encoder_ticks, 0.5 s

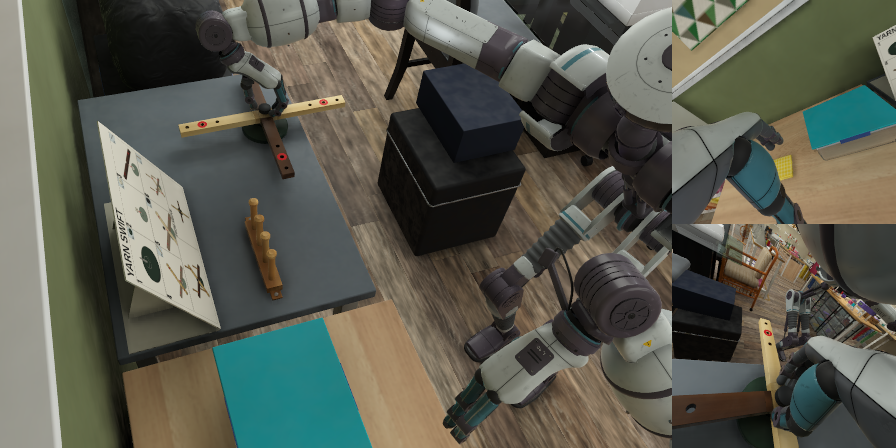R joints 142 73 -120 59 121 -114 -146, 573 -748 79, 0 0 -100, -67 74 0, 35, tips 21 30 153, 34 86 155, 9 86 155. L joints 110 41 -37 105 57 -110 41, 765 235 345, 0 0 -100, -100 0 0, 119, tips 22 14 152, 30 -130 154, 6 -130 154. Torso joints 332. Base. Camera 1218 364 1210, -40 -47 -78, -82 57 8
3667,2880,683,2715,3424,754,388,35,21,30,153,34,86,155,9,86,155,3302,2514,1624,3246,2701,791,2515,119,22,14,152,30,-130,154,6,-130,154,332,0,0,2048

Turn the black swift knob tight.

3715,2852,596,2730,3390,738,269,35,21,31,153,34,86,155,9,86,155,3301,2514,1624,3246,2701,792,2515,119,22,14,152,30,-130,154,6,-130,154,332,0,0,2048
